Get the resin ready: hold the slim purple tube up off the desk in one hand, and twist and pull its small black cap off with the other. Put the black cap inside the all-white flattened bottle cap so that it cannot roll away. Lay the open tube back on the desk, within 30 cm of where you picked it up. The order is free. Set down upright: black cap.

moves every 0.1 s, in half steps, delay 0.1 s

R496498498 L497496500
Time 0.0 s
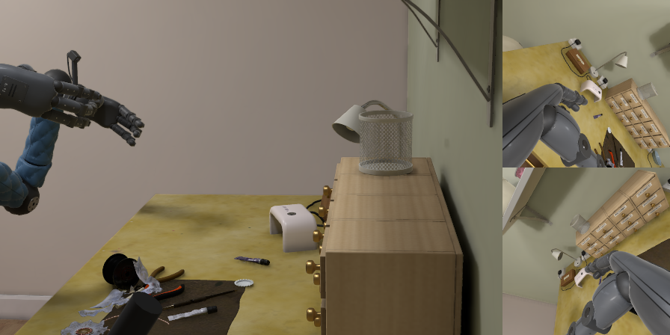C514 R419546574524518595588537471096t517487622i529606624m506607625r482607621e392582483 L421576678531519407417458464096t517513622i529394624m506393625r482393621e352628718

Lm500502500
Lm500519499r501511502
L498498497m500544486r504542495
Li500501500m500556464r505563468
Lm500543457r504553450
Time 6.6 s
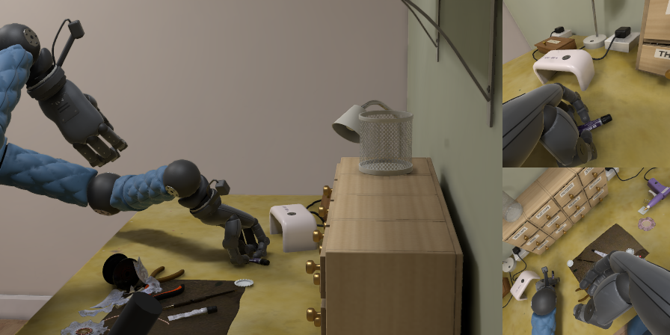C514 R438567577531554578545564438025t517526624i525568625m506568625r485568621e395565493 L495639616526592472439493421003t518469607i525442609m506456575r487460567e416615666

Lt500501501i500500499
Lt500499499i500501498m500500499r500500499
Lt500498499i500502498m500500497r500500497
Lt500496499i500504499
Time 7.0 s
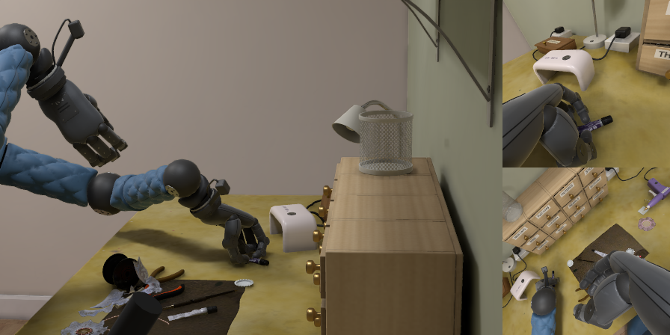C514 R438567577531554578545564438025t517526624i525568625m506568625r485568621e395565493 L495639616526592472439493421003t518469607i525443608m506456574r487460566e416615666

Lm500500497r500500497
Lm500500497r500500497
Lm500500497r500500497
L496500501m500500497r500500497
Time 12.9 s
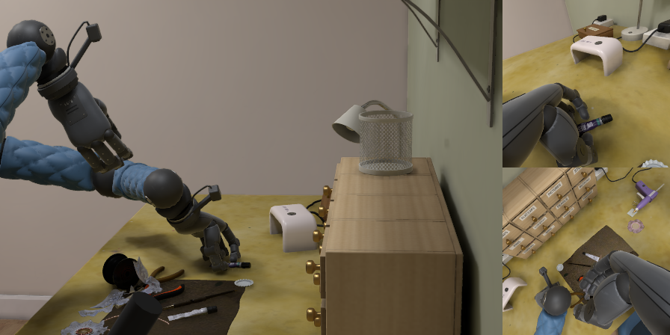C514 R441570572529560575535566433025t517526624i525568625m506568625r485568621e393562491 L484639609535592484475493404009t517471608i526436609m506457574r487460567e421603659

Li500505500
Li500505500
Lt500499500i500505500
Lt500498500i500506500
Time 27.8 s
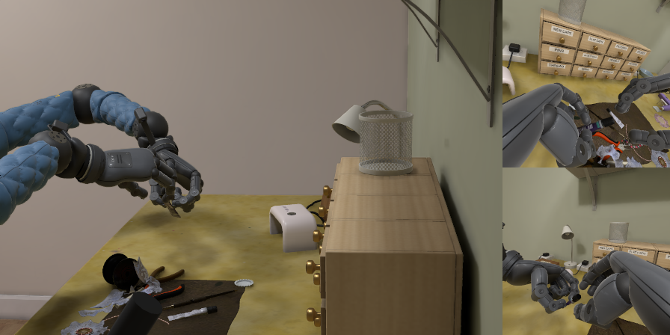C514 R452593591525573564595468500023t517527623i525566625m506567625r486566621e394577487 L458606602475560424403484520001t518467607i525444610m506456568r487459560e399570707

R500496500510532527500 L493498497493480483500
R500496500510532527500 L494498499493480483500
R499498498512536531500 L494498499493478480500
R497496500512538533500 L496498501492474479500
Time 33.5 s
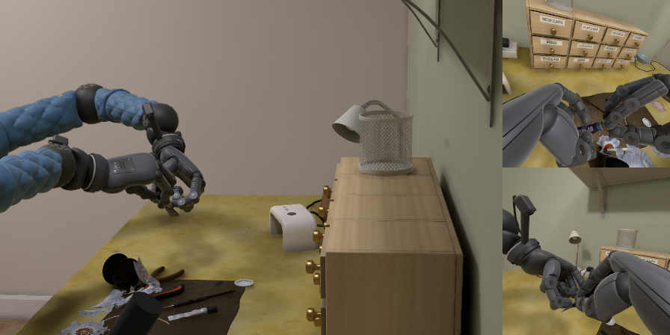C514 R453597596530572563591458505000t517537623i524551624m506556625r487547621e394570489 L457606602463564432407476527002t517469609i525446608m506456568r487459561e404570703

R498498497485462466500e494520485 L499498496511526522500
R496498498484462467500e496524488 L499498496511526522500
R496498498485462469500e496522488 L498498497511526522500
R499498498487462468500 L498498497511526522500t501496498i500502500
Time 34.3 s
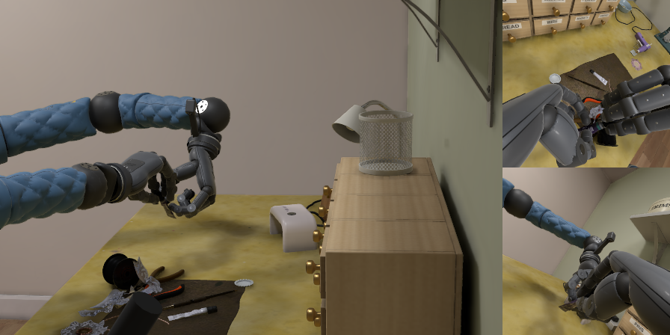C514 R453597595530572563541431560000t517537623i524551624m506556625r487547621e391571484 L457606602422552465438442552000t518467608i525446609m506456568r487459561e417572681

R495490494 L497498500501502502500
R495490494 Lt499498501i500502501m500501507r500501506
Lt500496501
R497496500 Lt500496501
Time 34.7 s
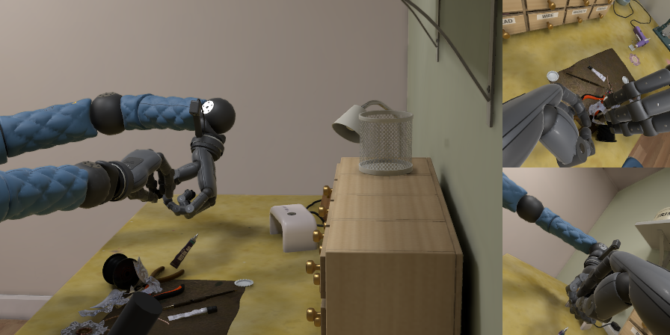C514 R452596594529572563535430562000t517537623i524550624m506556625r487547621e391569484 L456606602420550468441440553000t518464607i524449608m506456568r487459561e418572679

Lt500495500i500501500
Lt500500499
Lt500498499i500503498m500500498r500500498
Lm500500497r500500497
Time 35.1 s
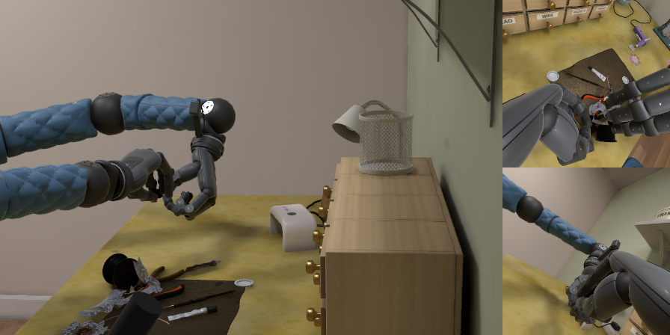C514 R452596594529572563536430562000t517537623i524550624m506556625r487547621e391568484 L456606602420550468441440553000t517461608i524449610m506457575r487460567e418572679

hold
Lm500500497r500500497
Lm500500497
Lr500499498
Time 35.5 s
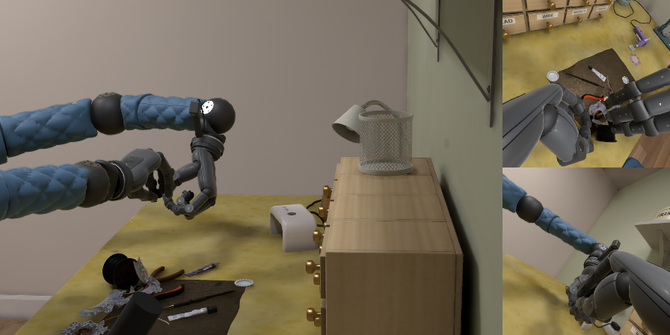C514 R452596594529572563536430562000t517537623i524550624m506556625r487547621e391568484 L456606602420550468441440553000t517461608i524450609m506457572r487460564e418572679

hold
R496496498t500508498i500497499 L497498500
R494488492498506504500 L504504502500502493500t500502500i500497500m500500501r500500501
R491478484496514508500 L511510505499504486500t500509500i501489500m500500504r500501503
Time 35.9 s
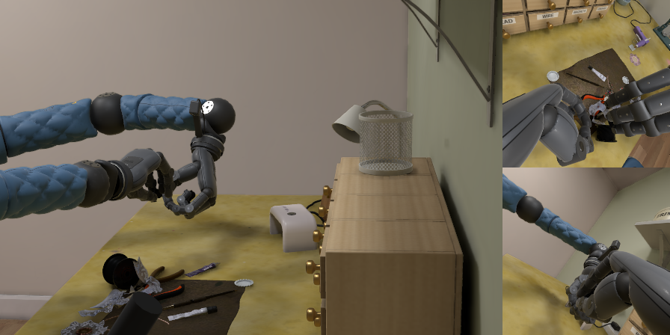C514 R452596594529572563536430562000t517537623i524550624m506556625r487547621e390568483 L456606602420550468441440553000t517461608i524450609m506457570r487459562e418572679

R490474480493518510500 L515514507500506480500t500512500i501485500m500500505r500501505
R492478476491522514500e480440502 L517518507500506476500t500511500i501487500
R504488475489524515500e486448508 L520522508499506471500
R515502477487526517500 L523526508498508470500
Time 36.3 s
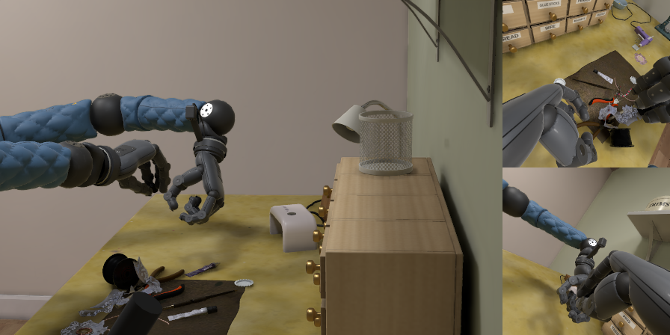C514 R451591589531578554551438559000t517537623i524551624m506556625r487547621e386558482 L461611604428563471434450556010t517472608i526435609m506457574r487460566e418573679

R524510478488528518500 L524528510498508470500
R526512479488528518500 L525526511499508468500
R525512480487528517500 L523524511499508468500
R524510478489528515500 L521524509499508468500
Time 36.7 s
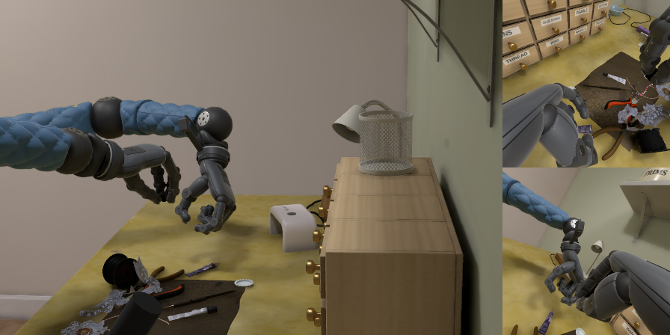C514 R457594584529586541571452552000t517537623i524551624m506556625r487547621e384548487 L468618606443578474428467561012t517474608i526433609m506457575r487460567e417575682

R524512478489526515500 L523526511499508468500
R524512478489526515500 L523526508499508471500e497510507
R522508482491524514500e504478539 L520522508498506474500
R517508483492520513500e512498526 L515516507499504478500
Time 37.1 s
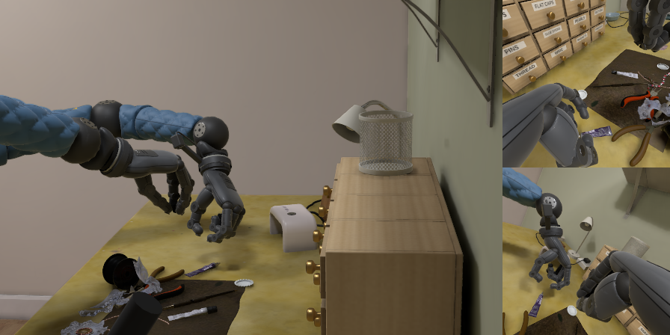C514 R461597579526592530583463541000t517537623i524551624m506556625r487547621e383539495 L473624608458588476427482566012t517474608i526433609m506457575r487460567e416577685

R512506486493516510500 L511514505500504483500
R506504491495512506500 L507508503499504488500
R502500496 L501504502
L498498501500500497500
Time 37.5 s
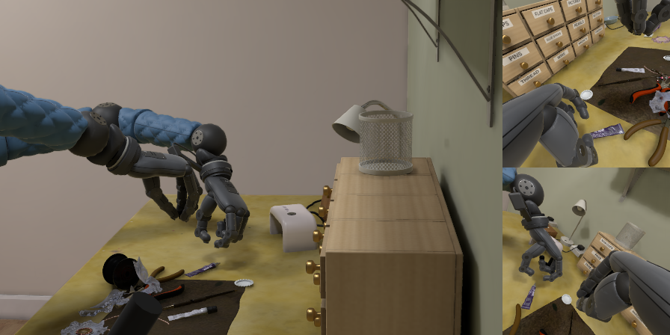C514 R465599576522595521591472531000t517537623i524551624m506556625r487547621e384537499 L477628609469592477427493568012t517474608i526433609m506457575r487460567e415579687

hold
hold
L491508491
L484522484
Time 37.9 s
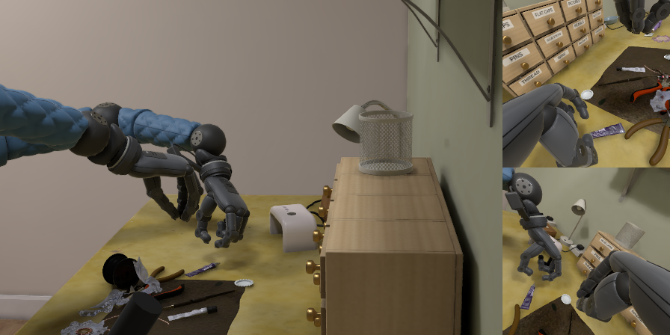C514 R465599576522595521591472531000t517537623i524551624m506556625r487547621e384537500 L477628609470593477427493568012t517474608i526433609m506457575r487460567e415579688

L480530482
L483530483
L486528488
L489524491
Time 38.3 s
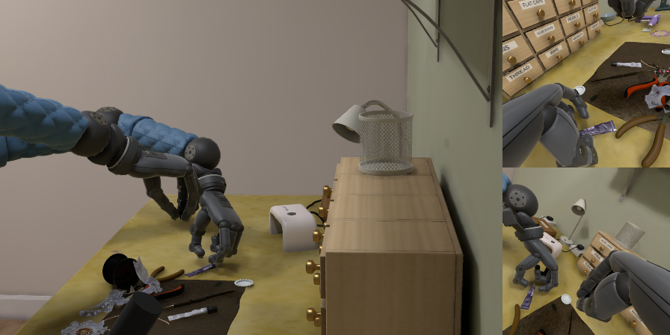C514 R465599576522595521591472531000t517537623i524551624m506556625r487547621e384538500 L473635606470593477427493568012t517474608i526433609m506457575r487460567e415582688

L491518494
L495512496
L496504498
hold
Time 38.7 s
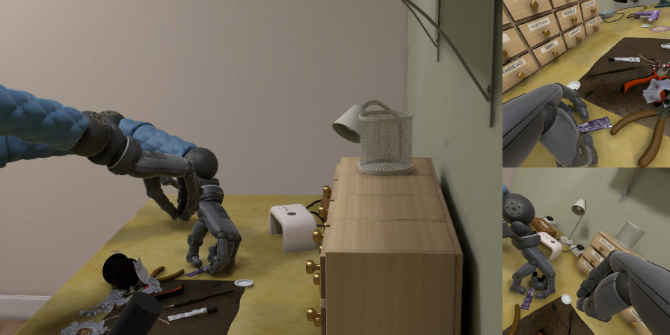C514 R465599576522595521591472531000t517537623i524550624m506556625r487547621e384538500 L472639605470593477427493568012t517474608i526433609m506457575r487460567e415584688

hold
Rt500508497i500498499m500493496
hold
Lm500499500
hold
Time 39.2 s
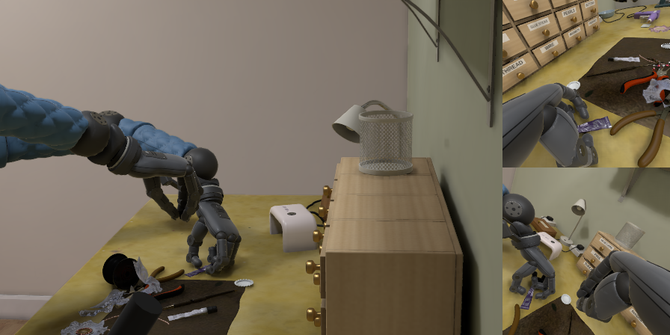C514 R465599576522595521591472531000t517537623i524551624m506556625r487547621e384538500 L472639605470593477427493568012t517474607i526433609m506457575r487460567e415584688

Lt501497500i500503500
Lt500495500i499505500
hold
Li500505500
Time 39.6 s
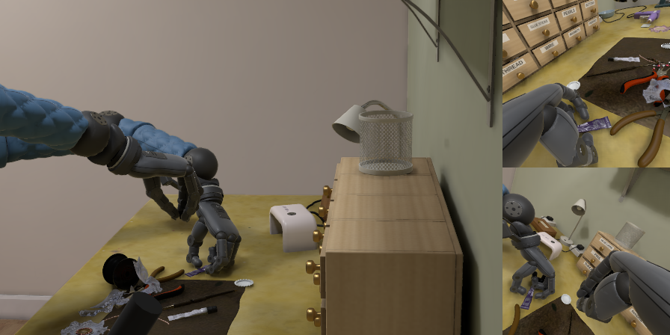C514 R465599576522595521591472531000t517537623i524551624m506556624r487547621e384538500 L472639605470593477427493568011t517473607i526435609m506456574r487460567e415584688

Li500505500
Lt500499500i500505500
Lt500498500i500505500
Lt500497500i500505500
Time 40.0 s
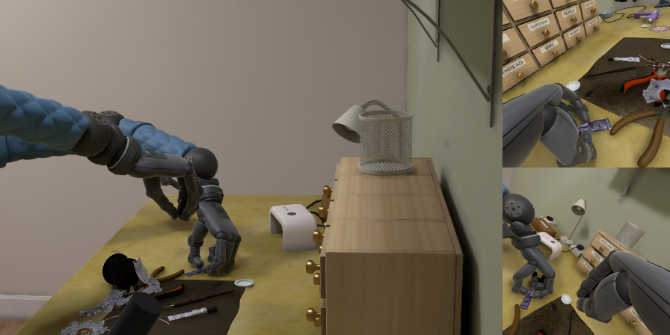C514 R465599576522595521591472531000t517537623i524551624m506556624r487547621e384538500 L472639605470593477427493568003t517469607i525442609m506456575r487460567e415584688

Lt500501500i500501500
Lt500498499i500503498m500501499r500500499
Lt501497498i500503497m500500497r500500497
Lt501495498i500505497
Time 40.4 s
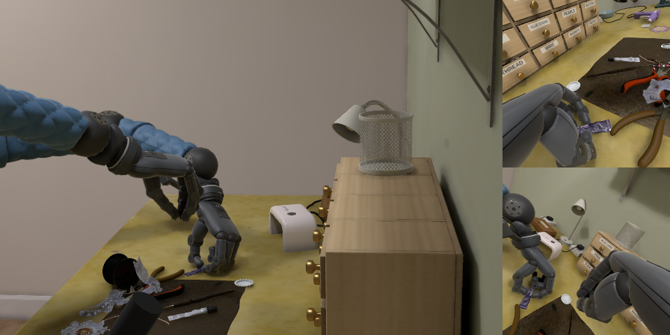C514 R465599576522595521591472531000t517537623i524551624m506556624r487547621e384538500 L472639605470593477427493568003t517469608i525444609m506456574r487460566e415584688

Lm500500497r500500497
Lt501497499i500504498m500500497r500500497
Li500503499m500500497r500500497
Lr500499498
L497494500
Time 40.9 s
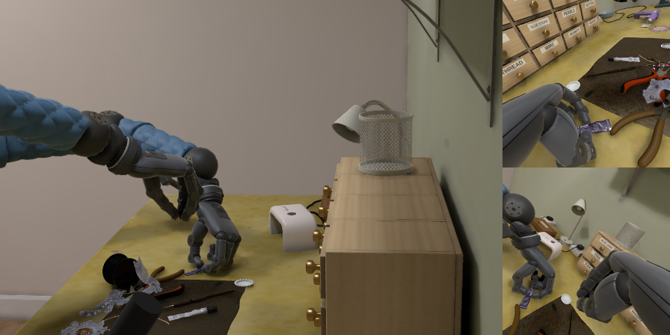C514 R465599576522595521591472531000t517537623i524551624m506556624r487547621e384538500 L472639605470593477427493568003t517469607i525444609m506456570r487460562e415584688

L497490500t500497499
L497482500
L497478500
L499474498
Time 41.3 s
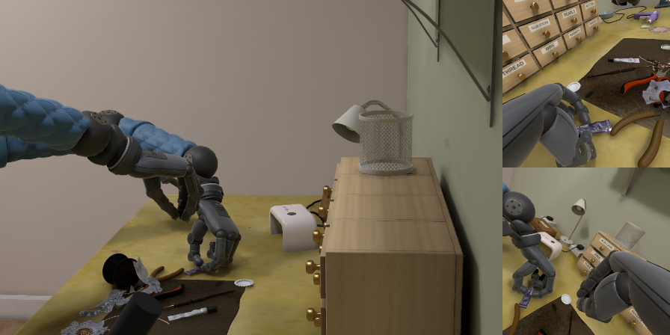C514 R465599576522595521591472531000t517537623i524551624m506556624r487547621e384538500 L472637605470593477427493568002t517469607i525444609m506456569r487459561e415583688

L499474498t500498500i500502499
L497480500t500499501i500501501m500500506r500501506
Lt500496501i500503501
Lt500496501
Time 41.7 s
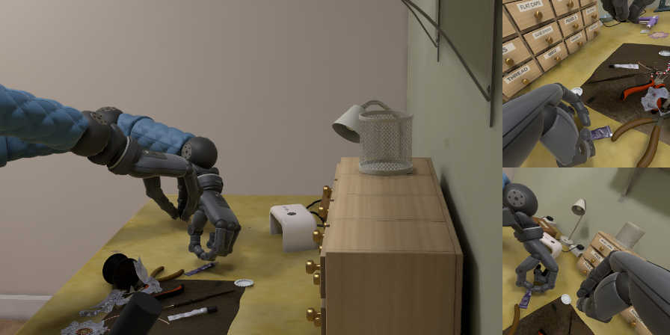C514 R465599576522595521591472531000t517537623i524551624m506556624r487547621e384537500 L472633605470593477427493568000t517465607i524447608m506456570r487459562e415581688

Lt500499500i500498500m500500502
L498498501504500495500t500506500i501489500
L500498503507502490500t500512501i502485500
L501500504509502486500
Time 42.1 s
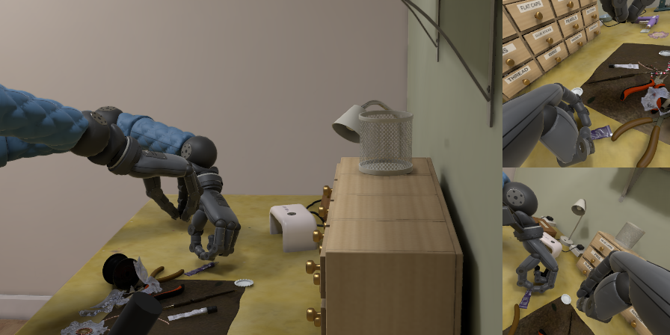C514 R465599576522595521591472531000t517537623i524551624m506556624r487547621e384538500 L472633605471593478427493568000t517464608i525445609m506456575r487460567e415581688

L501502504513502483500
L501502504513502483500t500502499
L499502506511504485500
L498508504
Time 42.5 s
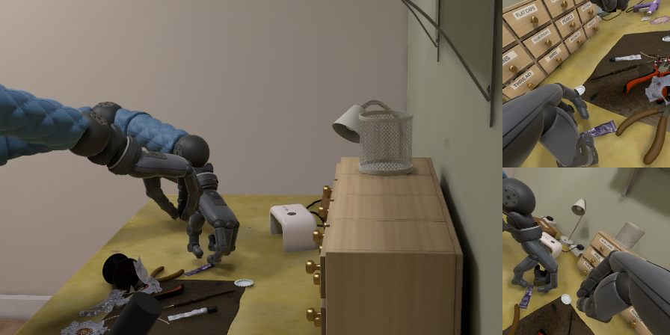C514 R465599576522595521591472531000t517537623i524551624m506556624r487547621e384537500 L473634606481597485428496569013t517474609i526434609m506456575r487460567e414579689

L498512501502500496500
L499516498502500499500
L497514500
L497510500
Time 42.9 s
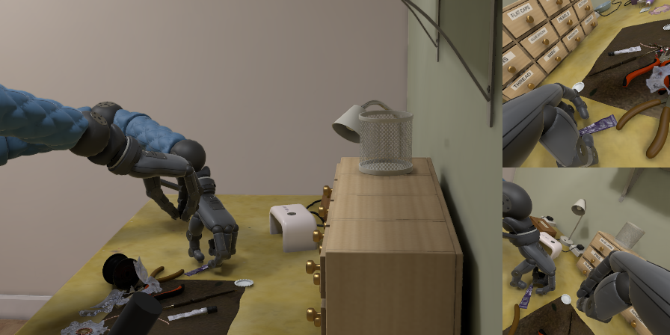C514 R465599576522595521591472531000t517537623i524551624m506556624r487547621e384538500 L474637607486598490428497570013t517474607i526434609m506456575r487460567e414579689

L497506500
hold
hold
L497500500499500498500t500499500i500501500
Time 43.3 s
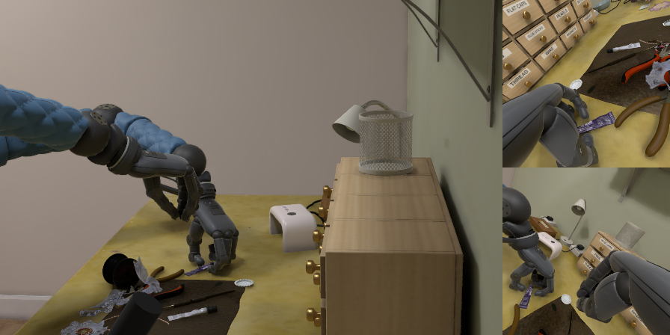C514 R465599576522595521591472531000t517537623i524551624m506556624r487547621e384537500 L474639607486598490428497570013t517474607i526434609m506456575r487460567e414580689

L497502500498500497500t500495500i500505500
L497502500498500497500
Li500505500
Li500505500
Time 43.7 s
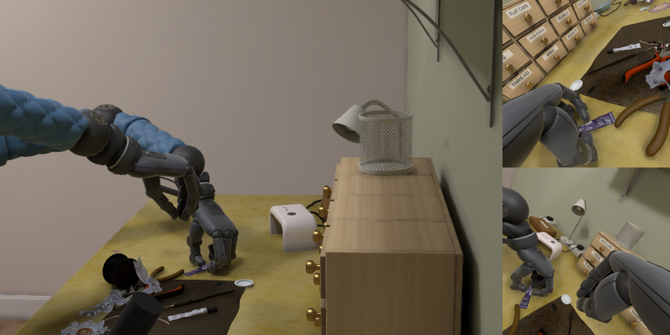C514 R465599576522595521591472531000t517537623i524551624m506556624r487547621e384538500 L474639607488599488428499570008t518471607i525437609m506456575r487460567e414581690

Li500505500
Lt500498500i500505500
Li499505500
Lt499501501i500500501
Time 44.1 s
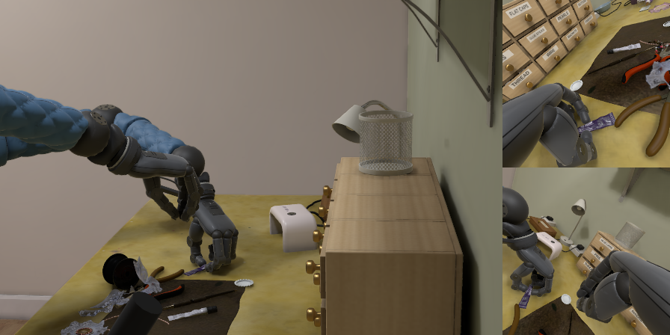C514 R465599576522595521591472531000t517537623i524551624m506556624r487547621e384538500 L474639607488599488428499570003t518469607i525443609m506456575r487460567e414581690

L497498500t500499500i500501499m500500499r500500499
L496494501t500497499i500502498m500500497r500500497
L496490501
L497484500t500496499i500504499m500500497r500500497
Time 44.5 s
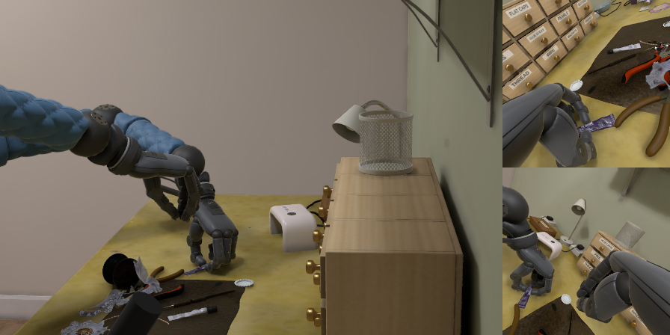C514 R465599576522595521591472531000t517537623i524551624m506556624r487547621e384538500 L474639607487599488428499570002t518469607i525444608m506456573r487460565e414581690

L497480500m500500497r500500497
L497480500t501498500i500502500m500500497r500500497
L499478498t501498499m500500497e503488493
L499478498r500499499
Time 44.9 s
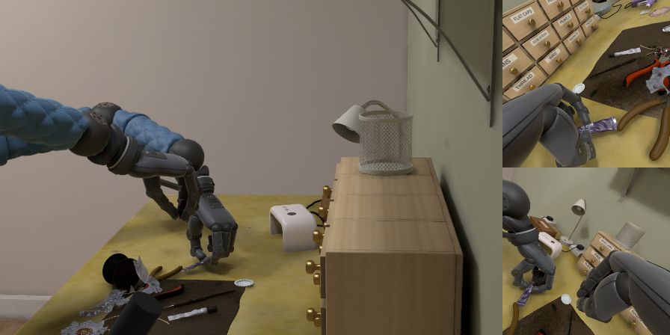C514 R465599576522595521591472531000t517537623i524551624m506556624r487547621e384537500 L474635607487599488428499570001t517469608i525445609m506456570r487460561e414579690

L497484500t500497499i500502499
Li500502499
Lt500496501i500503501m500500507r500501506
Lt500496501
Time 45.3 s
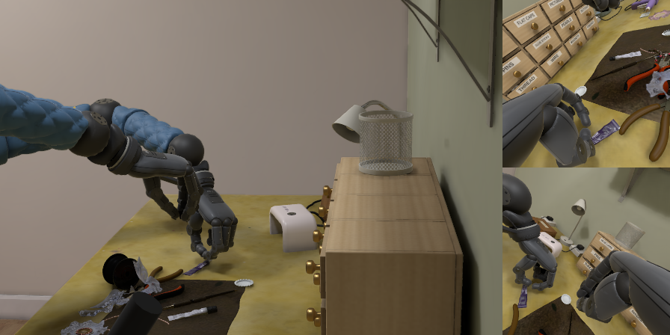C514 R465599576522595521591472531000t517537623i524551624m506556624r487547621e384537500 L474633607488599488428499570000t518466606i524447608m506456568r487459561e413577690

Lt500496501
L497498500500498500500t500501500i501494500
L496498501500490500500t499508501i501488500
L494498505500480500500t499512502i501485500
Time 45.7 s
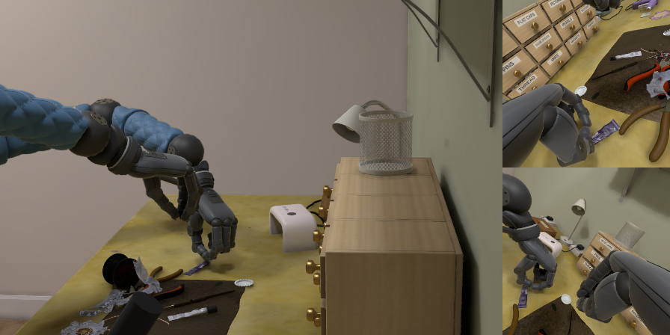C514 R465599576522595521591472531000t517537623i524551624m506556624r487547621e384537500 L474633607488598488427499569000t518463607i525446609m506456575r487460567e413577690

L490498507500472500500
L489500508501468502500t500506500
L489502508501470502500t501502499
L490504507500476500500
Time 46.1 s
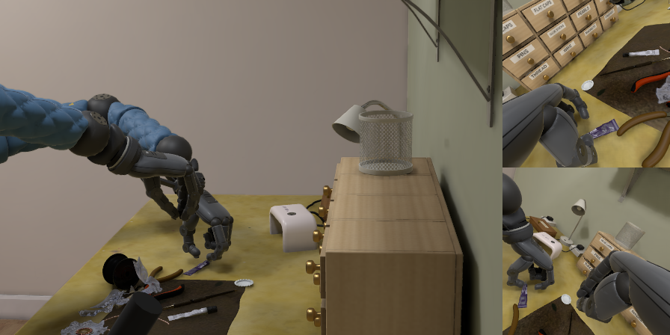C514 R465599576522595521591472531000t517537623i524551624m506556624r487547621e384537500 L472634609489598486415498552012t517474609i526433609m506456575r487460567e412575692

L494510505500486500500t500500499
L496514501
L496516498
L499514498e506502491
